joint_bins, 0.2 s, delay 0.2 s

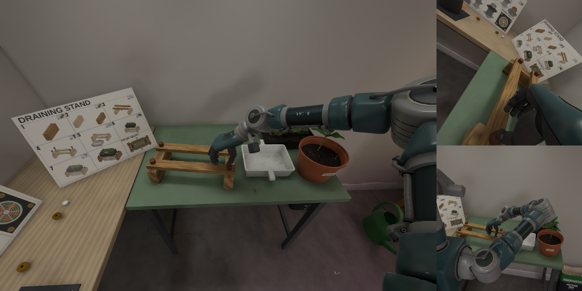R joints 110 35 -130 91 -35 34 120, 554 -43 127, 1 4 -100, 18 98 4, 30, tips 15 24 125, 21 69 126, 4 69 125, -13 70 122, -27 72 110. Torso joints 676. Base. Head -3 43. Camera 135 -7 603, 73 -4 -68, -5 -100 0

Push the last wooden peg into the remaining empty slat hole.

128 128 128 128 127 127 129 85 128 128 128 128 128 128 128 128 128 128 128 128 128 128 128 142 128 128 128 128 128
